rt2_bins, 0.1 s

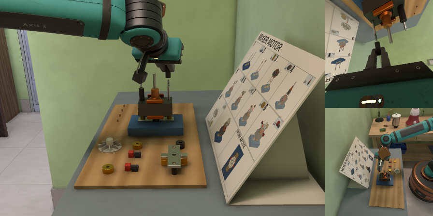R 750 304 189, 28 76 -59, -94 35 0, 13. Camera 691 -532 379, 5 94 -34, 100 -6 -3

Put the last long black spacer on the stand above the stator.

0 128 128 127 128 128 128 255
